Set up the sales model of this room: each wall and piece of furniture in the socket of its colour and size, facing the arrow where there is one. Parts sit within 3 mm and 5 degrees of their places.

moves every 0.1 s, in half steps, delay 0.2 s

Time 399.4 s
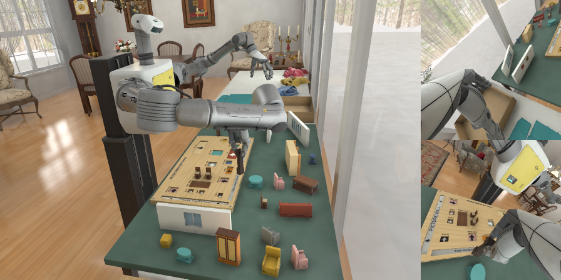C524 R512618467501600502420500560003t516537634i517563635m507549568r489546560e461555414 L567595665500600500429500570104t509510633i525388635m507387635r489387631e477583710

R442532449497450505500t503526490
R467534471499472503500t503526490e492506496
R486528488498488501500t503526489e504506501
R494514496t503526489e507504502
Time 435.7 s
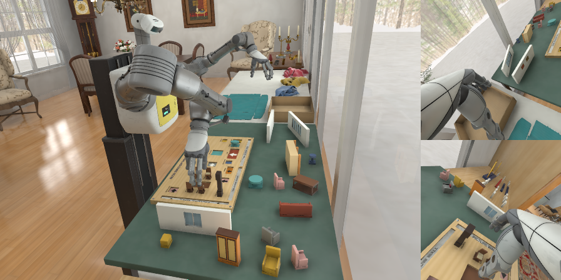C524 R487627457499600499471499404084t511502634i526601636m507602635r489543571e457532419 L567595665500600500429500570104t509510633i525388635m506387635r489387631e477583710

R547478411t501505500i500494500m500494500
R554498399499504498500t501504500i500495500m500495500
R559510389i500499500m500499500
R560514386497504499500t500511499i500495500m500495499r500500499e501510496
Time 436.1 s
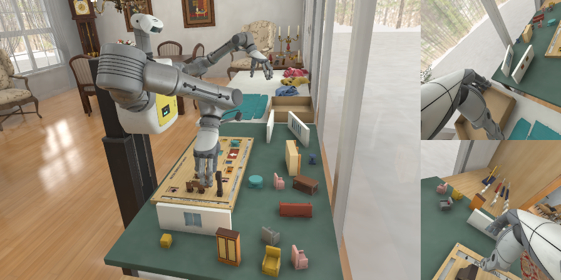C524 R497621438499600500469500405062t512512634i526590635m507590635r489543571e445532415 L567595665500600500429500570104t509510633i525388635m507387635r489387631e477583710

R559516384497506499500t500501500i500498500m500498500r500500501e515510500
R560516386499506496500t500505500i500496500m500496500r500501500e523514501
R560520386499504496500t499496501i500501500m500500501r500500501
R560524386i500501500
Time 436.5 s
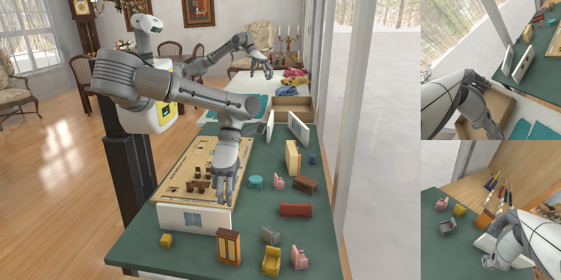C524 R512624411499600501464501407052t513518634i526586635m507586635r489544571e447535415 L567595665500600500429500570104t509510633i525388635m507387635r489387631e477583710

R559528391497504497500i500501500m500501500
R555532398497504497500
R545534418
R529530447497502497500
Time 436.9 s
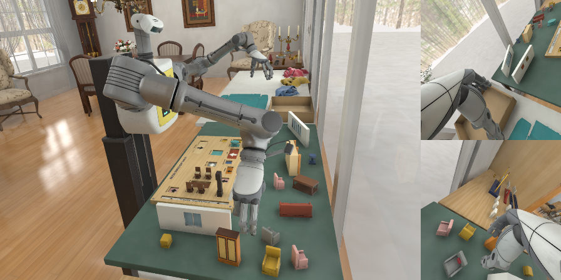C524 R524630388499600501462501408055t513515635i526587635m507586635r489543572e456541415 L567595665500600500429500570104t509510633i525388635m507387635r489387631e477583710

R517522474
R506510492
R500502500
hold
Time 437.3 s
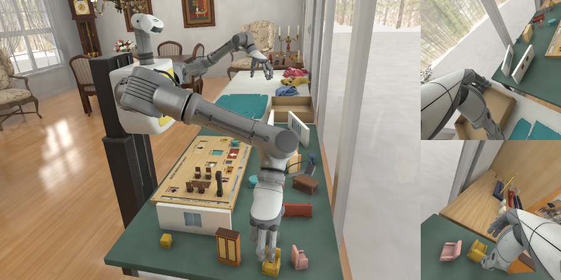C524 R529635380500600500461500408055t513515635i526587635m507586635r489543572e461546416 L567595665500600500429500570104t509510633i525388635m507387635r489387631e477583710

hold
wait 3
R500498500
hold
R498498501
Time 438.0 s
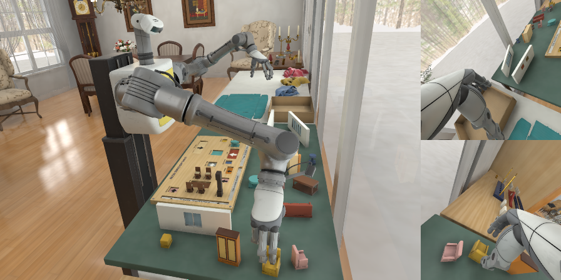C524 R529635380501600500461500408055t513515635i526587635m507586635r489543572e461546416 L567595665500600500429500570104t509510633i525388635m507387635r489387631e477583710

hold
hold
R499502503
R499508504501498502500
R499516503
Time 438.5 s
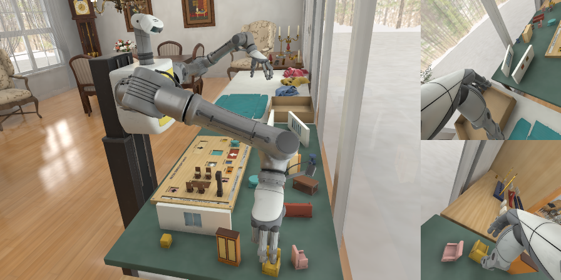C524 R529635380501600500461500408055t513515635i526587635m507586635r489543572e461546416 L567595665500600500429500570104t509510633i525388635m507387635r489387631e477583710

R498522501
R498534501
R498546501
R498544501
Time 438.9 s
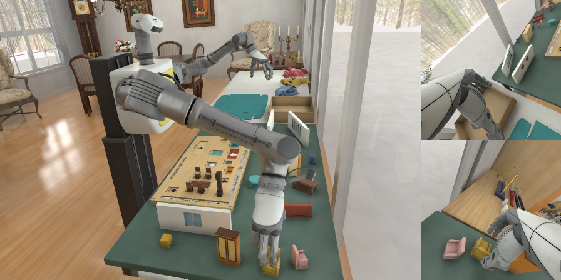C524 R529642381499600500462500408055t513515635i526587635m507586635r489543572e463548416 L567595665500600500429500570104t509510633i525388635m506387635r489387631e477583710

R498532501
R498514501
hold
hold
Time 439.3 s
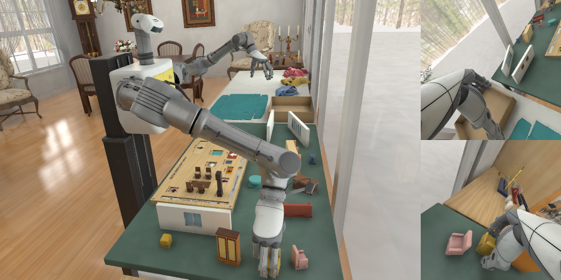C524 R529648381499600500462500408055t513515635i526587635m507586635r489543572e465552417 L567595665500600500429500570104t509510633i525388635m507387635r489387631e477583710

hold
Rt500502499i500499500m500499500
R497500499t501506500i500495500m500495500
Rt501505500
Rt501504500i500495500m500495500
R498498501t501504500i500495500m500495500
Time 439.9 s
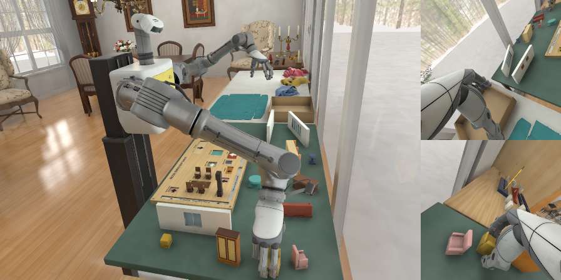C524 R529648381500600500462500408047t513520634i526583635m507582635r489543572e465552417 L567595665500600500429500570104t509510633i525388635m507387635r489387631e477583710

Rt501504500i500495500m500495500
Rt501504500i500495500m500495500
Rt500504499i500498499m500498499
Rt501516497i499494499m500494498r500500497
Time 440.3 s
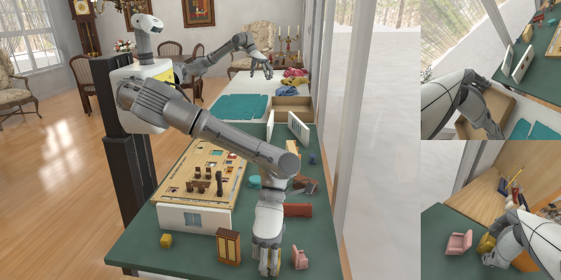C524 R529648381500600500462500408040t514522634i526578636m507578636r489543572e465552417 L567595665500600500429500570104t509510633i525388635m506387635r489387631e477583710

Rt502527493i499489497m500490496
R498496501t503529492i498487497m499487496r500500497
R498484501t503529492i498485497m499485496r500500497
R497466505500502500500t502528492r500500497e497480503
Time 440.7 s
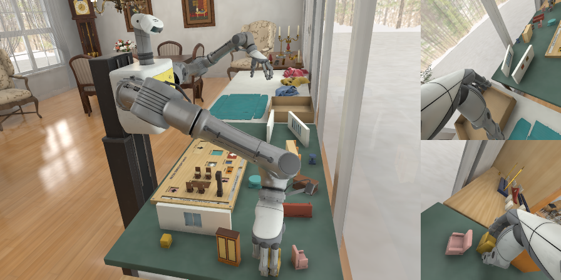C524 R529648381500600500462500408038t514524634i526578635m507578635r489543569e465552417 L567595665500600500429500570104t509510633i525388635m507387635r489387631e477583710

R497436522500506500500t502528492r500500497e491462505
R497412543500510500500t502529491m500486495r500501497e490452507
R496418558500512500500t502529491r500501497
R497440568500514500500t502529491r500501497
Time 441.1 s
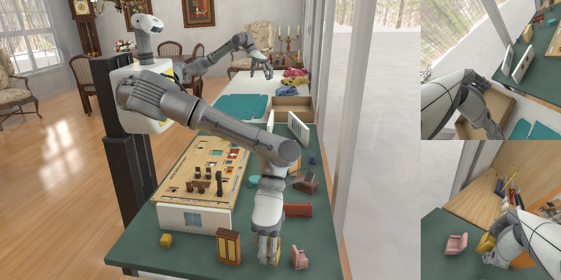C524 R529633387500600500457500410037t514524634i525577636m507577635r489544564e463545417 L567595665500600500429500570104t509510633i525388635m506387635r489387631e477583710

R497466587503520501500t502528491r500501497
R495486609503526501500t502528492
R496498625501528502500t502528492r500501499
R496500632501530502500t502528492r500501499e551496528
